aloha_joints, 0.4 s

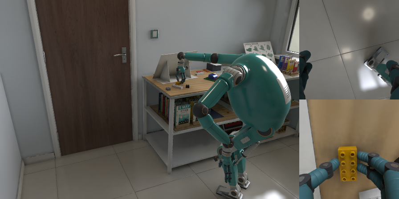R joints 106 38 -61 59 79 -96 -119, 647 -116 814, 0 -1 -100, -95 31 0, 28, tips 0 -25 145, 12 21 147, -12 20 147. L joints 40 69 -123 108 -30 -45 -92, -8 395 435, 0 -1 -100, 67 -75 1, 126, tips 0 75 145, 12 -74 147, -12 -74 147. Torso joints 361. Base. Camera -390 1705 1480, 56 -74 -38, -79 -61 0
[0.692, 1.210, -2.145, 1.878, -0.530, -0.790, -1.607, 1.00, 0.000, 0.075, 0.145, 0.012, -0.074, 0.147, -0.012, -0.074, 0.147, 1.857, 0.665, -1.066, 1.027, 1.376, -1.668, -2.082, 0.22, 0.000, -0.025, 0.145, 0.012, 0.021, 0.147, -0.012, 0.020, 0.147, 0.361, 0.000, 0.000, 0.000]

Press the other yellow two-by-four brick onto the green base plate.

[0.693, 1.210, -2.145, 1.879, -0.529, -0.791, -1.608, 1.00, 0.000, 0.075, 0.145, 0.012, -0.074, 0.147, -0.012, -0.074, 0.147, 1.872, 0.708, -1.044, 1.085, 1.394, -1.712, -2.062, 0.08, 0.000, 0.006, 0.132, 0.012, -0.002, 0.137, -0.012, -0.002, 0.137, 0.361, 0.000, 0.000, 0.000]
